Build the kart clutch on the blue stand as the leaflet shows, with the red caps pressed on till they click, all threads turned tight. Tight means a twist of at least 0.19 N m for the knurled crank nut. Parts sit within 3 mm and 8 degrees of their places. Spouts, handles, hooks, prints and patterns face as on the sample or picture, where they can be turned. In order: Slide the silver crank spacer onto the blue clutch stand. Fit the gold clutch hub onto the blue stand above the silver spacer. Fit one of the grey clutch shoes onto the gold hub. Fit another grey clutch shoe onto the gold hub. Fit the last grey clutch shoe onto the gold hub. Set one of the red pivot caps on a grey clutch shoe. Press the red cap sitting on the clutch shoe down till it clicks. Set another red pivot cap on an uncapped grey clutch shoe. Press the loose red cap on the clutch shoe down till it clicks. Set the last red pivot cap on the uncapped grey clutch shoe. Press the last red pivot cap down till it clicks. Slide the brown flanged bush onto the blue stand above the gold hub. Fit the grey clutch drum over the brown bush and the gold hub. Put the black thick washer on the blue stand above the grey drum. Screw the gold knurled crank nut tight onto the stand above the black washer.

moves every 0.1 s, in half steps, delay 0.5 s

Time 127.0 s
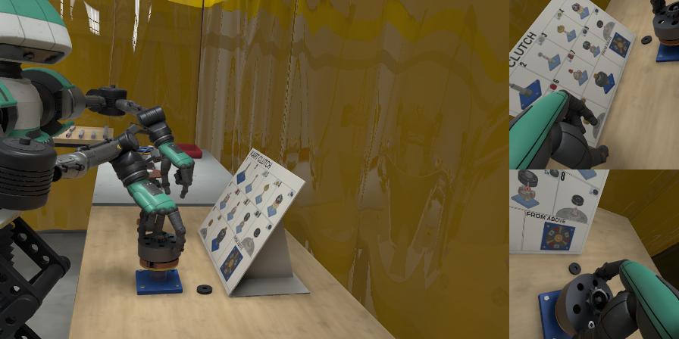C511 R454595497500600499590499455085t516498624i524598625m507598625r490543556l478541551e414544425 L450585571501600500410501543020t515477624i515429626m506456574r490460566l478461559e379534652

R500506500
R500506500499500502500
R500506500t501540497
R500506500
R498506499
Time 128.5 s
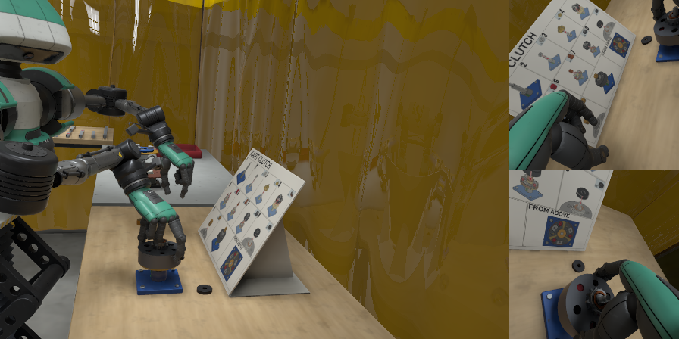C511 R454599498499600498590500455085t514498624i524598625m507598625r490543556l478541551e414546426 L450585571501600500410501543020t515477624i515429626m506456574r490460566l478461559e379534652

R500498500500500500500
Rt504540497
hold
R500500500
hold
hold
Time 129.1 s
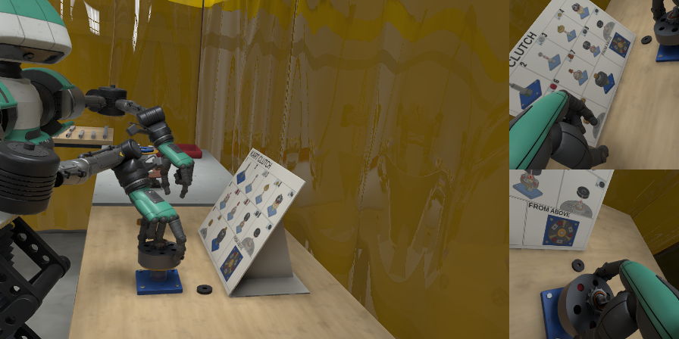C511 R454599498498600497589500455085t514498624i524598625m507598625r490543556l478541551e414546426 L450585571501600500410501543020t515477624i515429626m506456574r490460566l478461559e379534652

Lt500503501i499497501
Lt500512502i499487502
Lt500523501i499476500
Lt500529498i500472497
Lt500523497i501480496
L500500500
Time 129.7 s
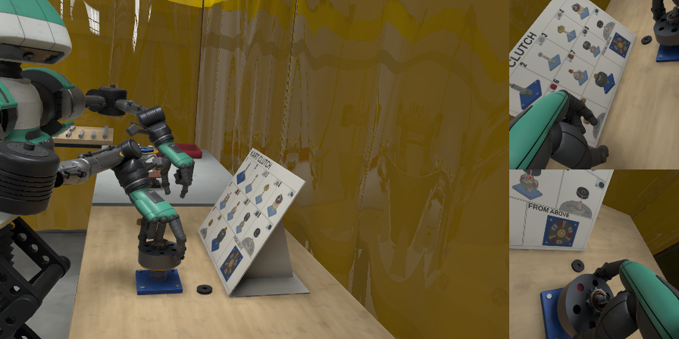C511 R454599498499600497589500455085t515498624i524598625m507598625r490543556l478541551e414546426 L450585571501600500410501543021t515478625i515428626m506456574r490460566l478461559e379534652

hold
hold
Li500499500
hold
Rt502534499i498481502m500484500
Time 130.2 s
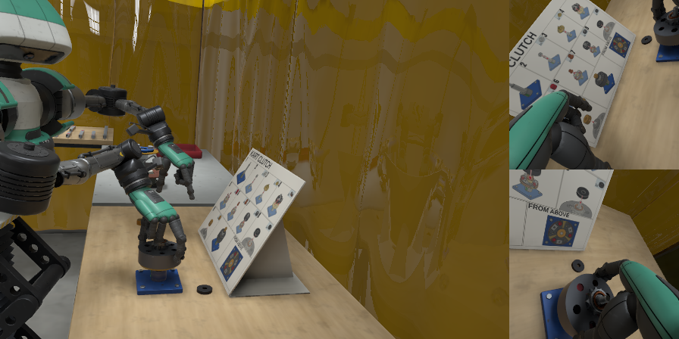C511 R454599498499600497589500455085t515498624i524598625m507598625r490543556l478541551e414546426 L450585571501600500410501543070t515511623i515396624m506456574r490460566l478461559e379534652

Rt501514501i499492501m500493500
Rt500499500i500501500m500501500
Rt500499500i500501500m500501500
Rt500499500i500502500m500502500 Lt500494502i500507502
Rt500499500i500502500m500502500 L502502490500502500500t500489501i500513502
Rt500496500i500504500m500504500 L509506475500506500500t500485501i500516498
R500498500t500493499i500505499m500505500r500500503l501498503 L518510455500512500500t500489498i500512494
R501496498r500498506l500498505 L525516439500518500500t500491494i500511487
R501486494r500497507l500499504 L531520422498524499500t500490487i501511485
R501474487r500499504l500500502 L535522413499528497500t501490485i501506491
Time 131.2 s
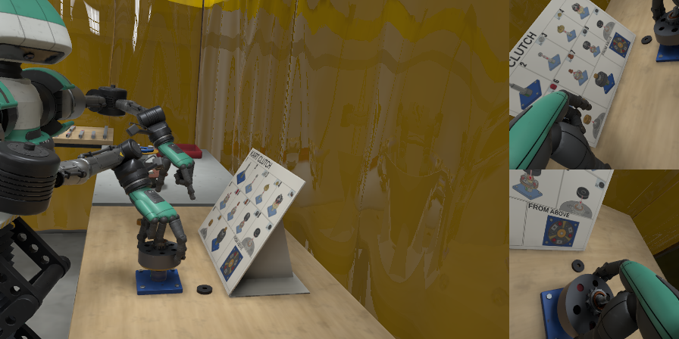C511 R454599498499600497589500455092t515494624i524601625m507601625r490543556l478541551e414546426 L450585570501600500410501543063t515507625i515401625m506456574r490460566l478461559e380534652

R502464466i500502499r500500502l501500502 L536522406499530497500t500495491i500503495e575506440
R503462440r500500502 L536522405498530499500t500495494i500502499
R506468415503498499500l500500502 L536520405498530499500t500499500i500501500
R507476398r500500502l500500502 L536522405499530497500t500500498i500501499
R507484391r500499501 L536524405499530497500t500501500i500501499
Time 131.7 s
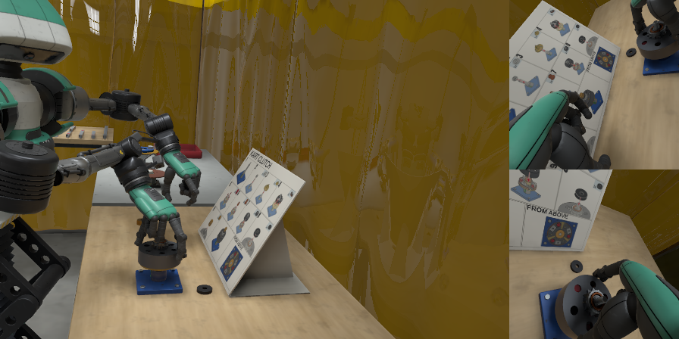C511 R454596496499600497589500455096t515488623i524604625m507606625r490541563l478540556e414545425 L457590553501600500419501559032t516487613i516422609m506456574r490460566l478461559e396537643

R507490391502498501500r500499501 L536524406499530497500t500497499i501504498m500500499r500500499l501500499
R506492393l501500501 L537524407498530499500t500498499i500499500m500501500r500499500l501500500e543516410
R506492395 L537524407498530499500i500502500e536518405
R507494407501500498500l500500501 L538526410499528497500i499498501m500500501r500500501e527526400
R507494422 L536526415499528497500i500499500e519530399
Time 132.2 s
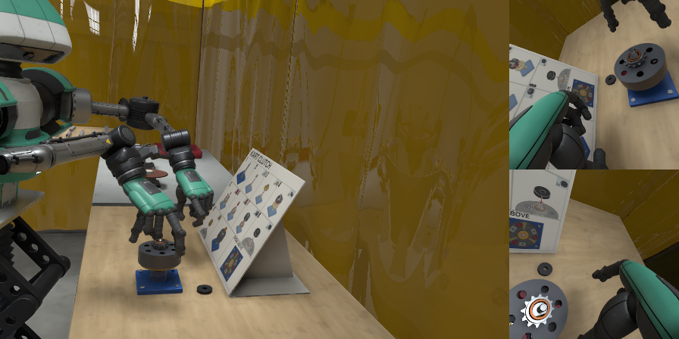C511 R456589474499600498590500456096t515488623i524602626m507606625r490541565l478539558e394539409 L468596527502600499439501579029t516484608i516424608m506456574r490460566l478461559e414540622

R504496443 L531526426498524499500e510526406
R502496461500498500500 L525524439498520499500
R502498481 L519520458499514497500
R501500494500500500500 L512520474499508497500
L505512489498504499500
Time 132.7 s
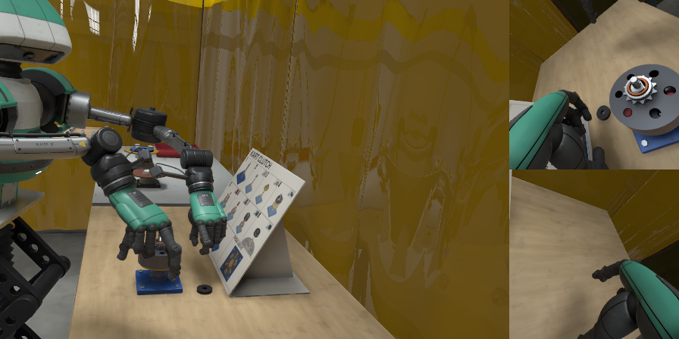C511 R458587448499600500590501457096t515488623i524602626m507606625r490540566l479539560e372534401 L478603503502600499463502593026t516482607i516425608m506457575r490460566l479461559e423546596

hold
hold
hold
hold
hold
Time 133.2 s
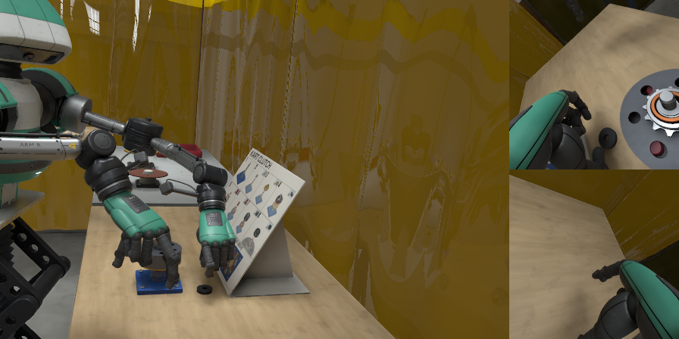C511 R459587442499600500591501458096t515488623i524602626m507606625r490540566l478539560e368533401 L482608492502600498474502597027t516482607i516424607m506456575r490460566l479461559e423551580

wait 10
L500514500
L501530498
L501538498
L500540500
L499532502
L498522499t501497499i500502500
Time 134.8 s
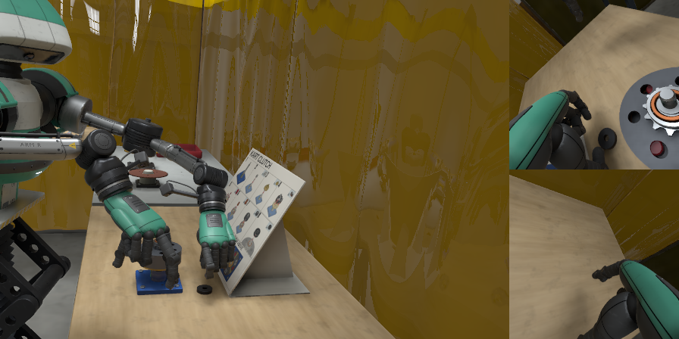C511 R459587442499600500591501458096t515488623i524602626m507606625r490540566l478539560e368533401 L482609492502600498474503597027t516482607i516424607m506456575r490460566l479461559e423552580

L500512500t501495500i500505501
L500506500t501495500i500505500
Li501505500
Li500505500
Li500505500
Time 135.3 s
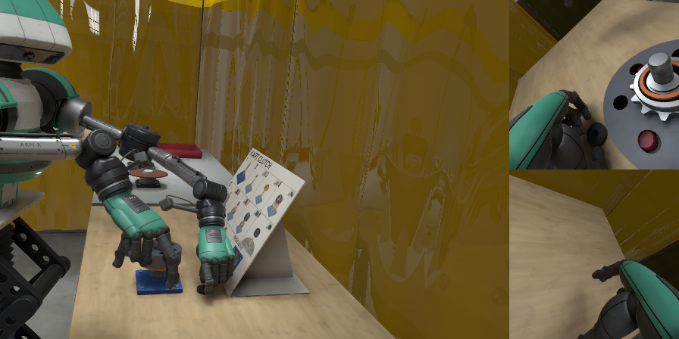C511 R459587442499600500591501458096t515488623i524602626m507606625r490540566l478539560e368533401 L482618492502600498474503597027t516482607i516424607m506456575r490460566l479461559e421556577

Lt499504500i500502500
Lt500499499i500501499m500500499r500500499
Lt500496499i500503498m500500497r500500497l500500498
Lt501493499i501505498
Lm500500497r500500497l500500497
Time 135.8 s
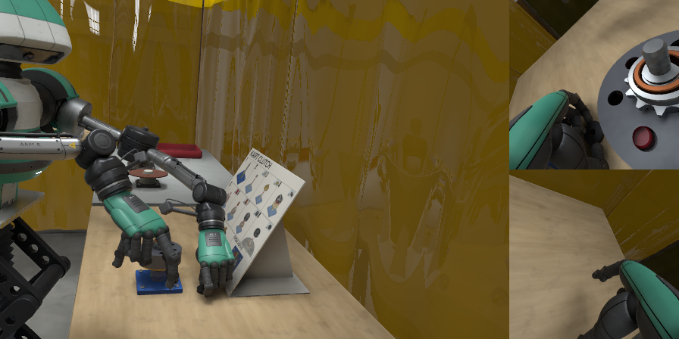C511 R459587443499600500591501458096t515488623i524602626m507606625r490540566l478539560e368533401 L482619492502600498474503597018t517477606i517431608m506456575r490460566l479461559e421557577

L500498500t501494499i501507498m500500497r500500497
L498486499m500500497r500500497l501500498
L498472499m500500497r500500497l501499498
L500450500m500500497r500500497l500499498e509472513
L499432502e511462518
L490416502t499495498m500500497r500499497l500500498e511458525
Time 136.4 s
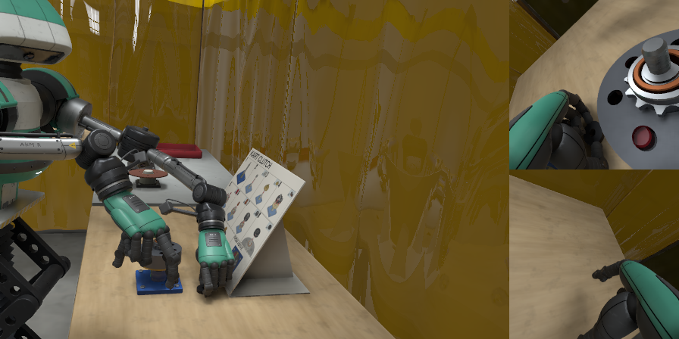C511 R459587443499600500591501458096t515488623i524602626m507606625r490540566l478539560e368533401 L482619492502600498474503597016t517476606i517433607m506456571r490460563l479460557e421557577

L479412504e511456534
L459418508m500500497l500499498
L438434511
L424450514m500499498r499499499
L421468515
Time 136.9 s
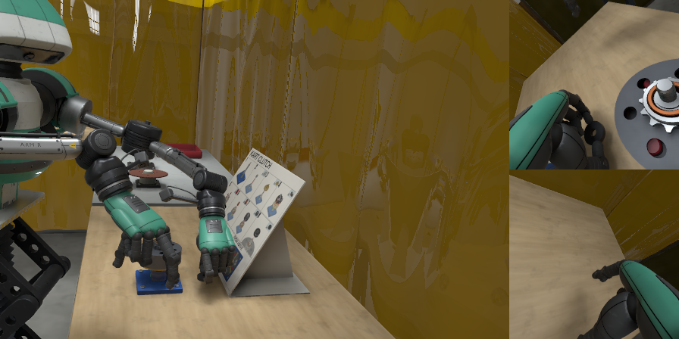C511 R459587442499600500591501458096t515488623i524602626m507606625r490540566l478539560e368533401 L482607492502600498474503597015t517475607i517433608m506456567r491460559l479460554e424549582

L429482512e494480541
L444492508r500498499
L463502505
R500500500 L479510504
L490508502
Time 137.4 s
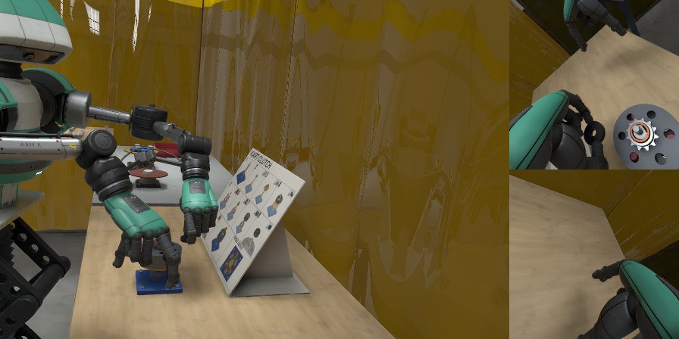C511 R459587442499600500591501458096t515488623i524602626m507606625r490540566l478539560e368533401 L467589495502600498474503597016t517475607i517433608m506456563r490459556l478459551e424540596

hold
hold
hold
hold
hold
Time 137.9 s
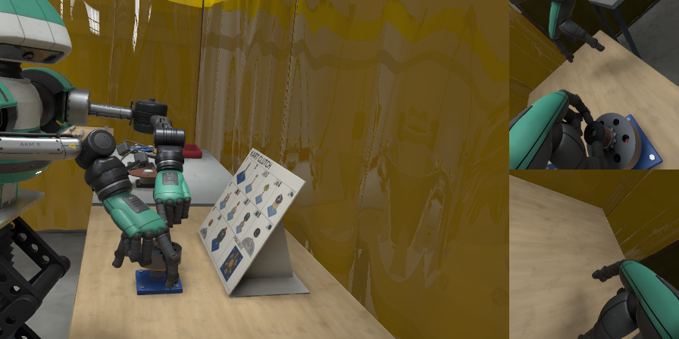C511 R459587442499600500591501458096t515488623i524602626m507606625r490540566l478539560e368533401 L456589496502600498474503597016t517475607i517433608m506455563r490457556l478458551e423539601

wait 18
L501500498501500503500
L501504498503500503500
L501506498
L500508500
L499510502
L500496500
hold
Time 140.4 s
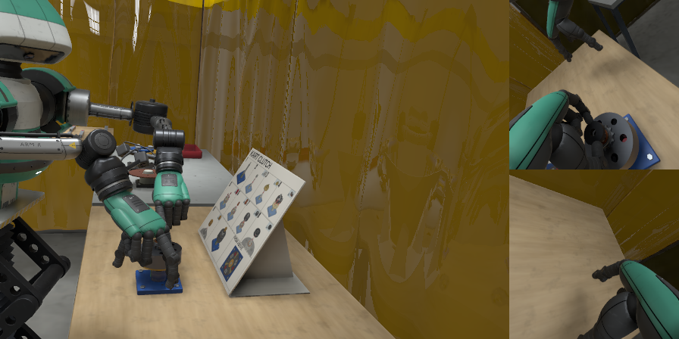C511 R459587442499600500591501458096t515488623i524602626m507606625r490540566l478539560e368533401 L456590496501600498474502597016t517475607i517433608m506455563r490457556l478458551e423539600

hold
Lt499495497
hold
hold
hold
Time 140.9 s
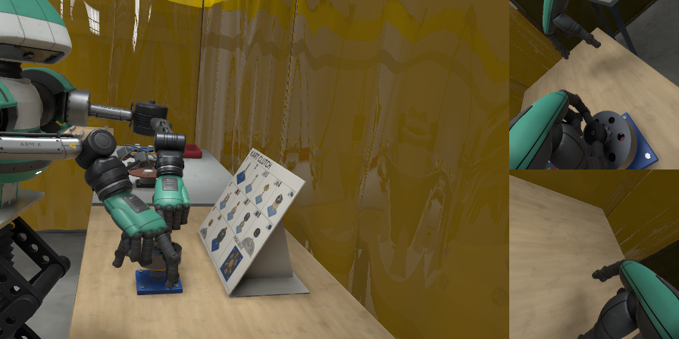C511 R459587442499600500591501458096t515488623i524602626m507606625r490540566l478539560e368533401 L456590496500600499474501597016t517475607i517433608m506455563r490457556l478458551e423540600

hold
hold
hold
hold
hold
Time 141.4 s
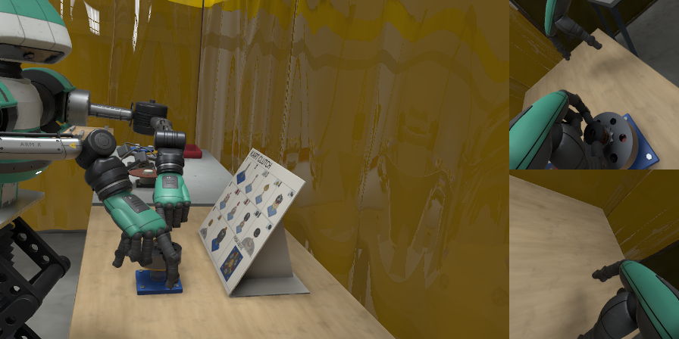C511 R459587442499600500591501458096t515488623i524602626m507606625r490540566l478539560e368533401 L456590496500600499474501597016t516475607i517433608m506455563r490457556l478458551e423540600

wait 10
L500498500
L499494502498500499500
L499492502497500501500
L499498502
L500508500
L500510500
L500510500
L500510500
L500510500
L500510500
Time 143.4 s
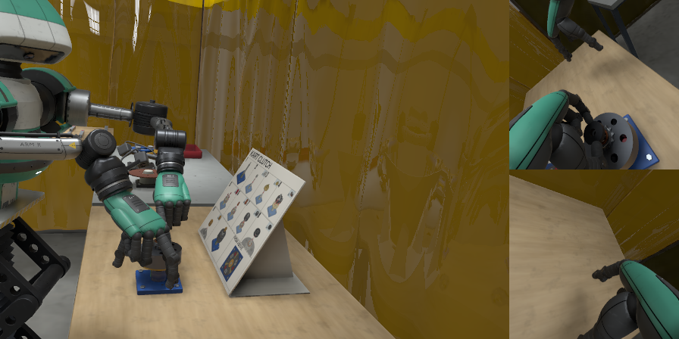C511 R459587442499600500591501458096t515488623i524602626m507606625r490540566l478539560e368533401 L456590496500600498474502597016t516475607i517433608m506455563r490457556l478458551e423540601

L500508500
L499504502
hold
L500500500
hold
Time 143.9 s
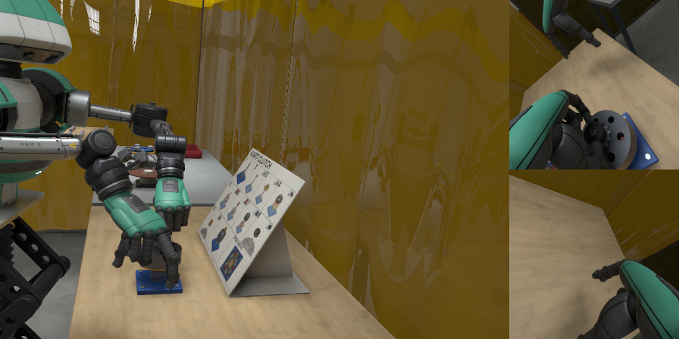C511 R459587442499600500591501458096t515488623i524602626m507606625r490540566l478539560e368533401 L456593496500600498474502597016t516475606i517433608m506455563r490457556l478458551e423542600

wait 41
Lt500497499i501504499
R499498502t500508502i500500499m500497500 L500498500t500499500i500501500
R495496515500496500500t500513502i500494500m500492500 Lt500501500i500499500
R491494533500492500500t500515501i500492499m500488500 L499494502t500502500i500498500
R488490556500484500500t500511500i500493499m500488500 L500484504t500503500i500498500
R483486576500478500500t500509499i500492499m500488500 L503474512t499503500i499498500
R477484590500472500500t500511500i500489500m500488500 L508466532i499496500m500501504r500501502l500501502
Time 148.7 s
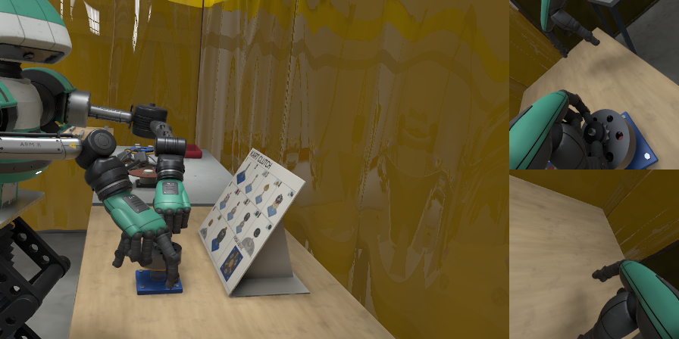C511 R459587443499600500591501458096t515489623i524601626m507605625r490540566l478539560e368533401 L456594496500600498474502597016t516475607i517432608m506455563r490457556l478458551e423542600

R474482600500468500500t500513500i500488500m500488500 L512460551t500502500m500502507r500502506l500501503
R475480605500466500500t500511500i500488500m500488500 L516460571m500502507r500501504l501503504e483480556
R476480606500466500500t500503500i500499500m500498500 L521462584501500498500m500500506r500503504l501501505
R477482604502466501500t501514497i500493499m500493498r500500498l501500498 L524468592m500499505r500502504
R477484604501466503500t500501500i500497500m500497500r500501500l501500500 L523470594l500500503
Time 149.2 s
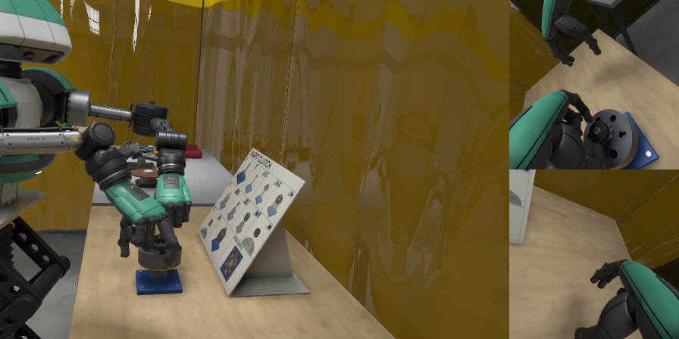C511 R455584459500600500596500473063t515509624i524587625m507586625r490540566l478539560e373534402 L457589500500600498474502597021t516479607i517429608m506456563r490457556l478459552e422540603

R477486604499466502500t500507499i500494499m500494499r500500499l500500499e577506533 L523474594
R477490604500466500500t501516496i499490498m499490498r500501498l500500498e577504539 L523476594502500501500r500500502l500500502
R473496604503466499500t500497501i500500501m500501501r500500501l500500501e574506549 L523478594
R473502604502466501500i500503501e575510553 L523478594r500499501
R473504604502468501500 L525478595r500499501
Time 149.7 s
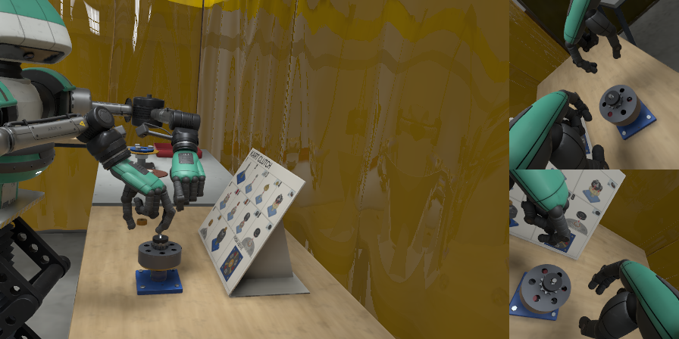C511 R448579487499600499600501505035t515524623i524574625m506574624r490540565l479539559e389537407 L462579522501600498474502597023t516480607i516426608m506457573r490461563l479461558e416537620

R475508605502468501500 L525478595
R475514603501466498500t500498500 L522480591502500501500e473490530
R476518601501466498500 L521482584i500500499
R474522600502466501500e549512577 L518482572
R474526600502466501500e543510581 L515486559
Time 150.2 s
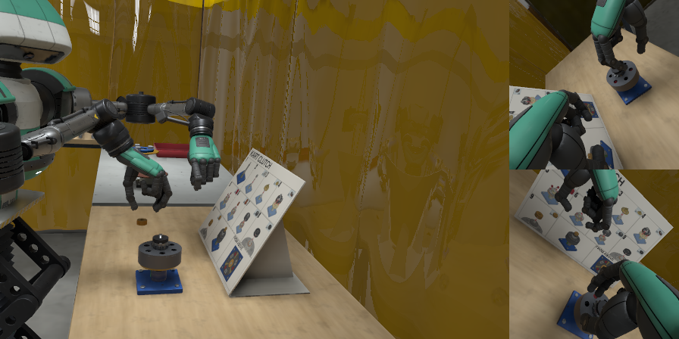C511 R441578515499600499593501536037t515521625i523573625m506574626r490540566l479539560e410539421 L468573548501600498474502597023t516480607i516426608m506456574r490460565l479461560e407536633

R477530599503468499500 L511490544503500499500
R478534598503468499500 L507494529
R476536597500466500500 L502496514
R476540597500466500500 L501498503500500500500
R477540595503466499500e511518577
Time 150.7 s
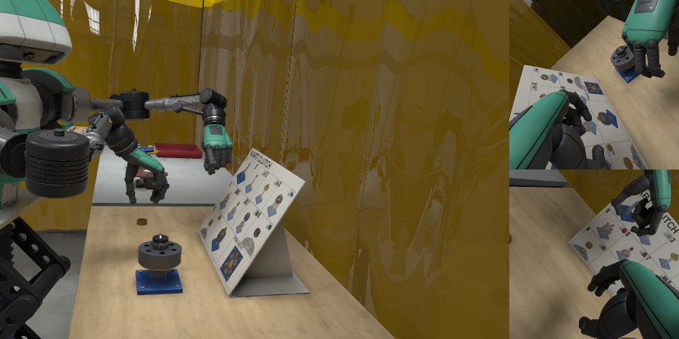C511 R434584543499600499577501563039t515520625i523574625m506574626r490540566l479539560e425543442 L474568569501600499474501597023t516480607i516426607m506456574r490460566l479461560e401535639

R477542595503468499500e507516578
R478542593502468501500e500518577
R480542588502468501500e495520574
R484538574503474499500e494516563
R486536560503480499500
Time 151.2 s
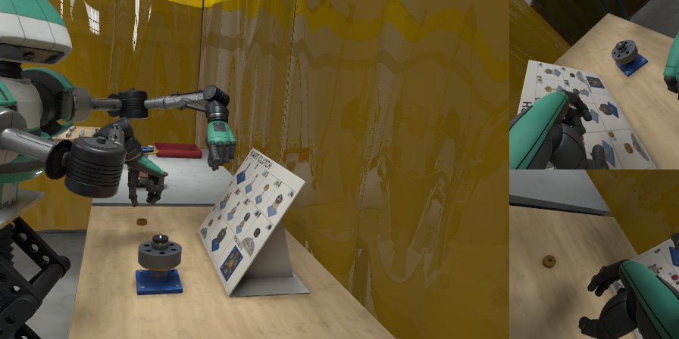C511 R427594569500600499554501584039t515520625i523574625m506574626r490540566l479539560e431548465 L475567573502600500474501597023t516480607i516426607m506456574r490460566l479461560e400535639

R493530541502486501500
R497522525502492501500
R498514510502496501500
hold
hold
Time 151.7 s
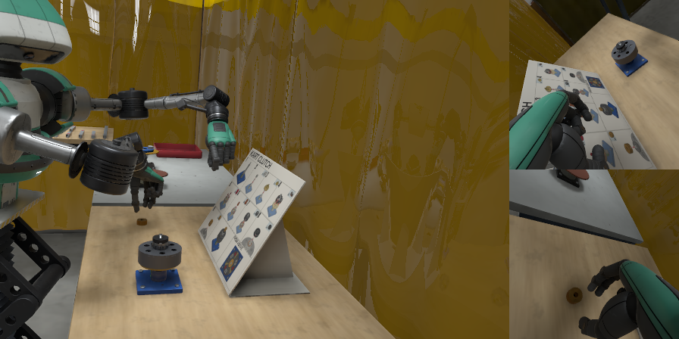C511 R421605591500600499530501595039t515520625i523574625m506574626r490540566l479539560e430553484 L475568573501600500474501597023t516480607i516426607m506456574r490460566l479461560e400535639

R500498500
R500500500
R502510501
R503520499
R503526499
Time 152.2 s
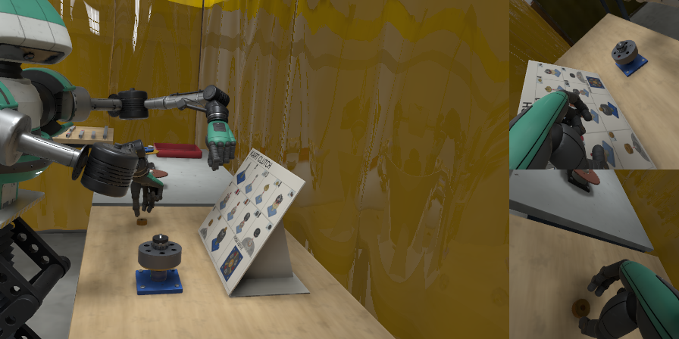C511 R421608594499600500526500597039t515520625i523574625m506574626r490540566l479539560e429554487 L475567573502600500474501597023t516480607i516426607m506456574r490460566l479461560e400535639

R501528498501500498500
R500522500
R500514500t500504500i500498500m500496500
R498508499t500506500i500495500m500494500
R498504499m500494500
R500502500t500505500i500495500m500494500
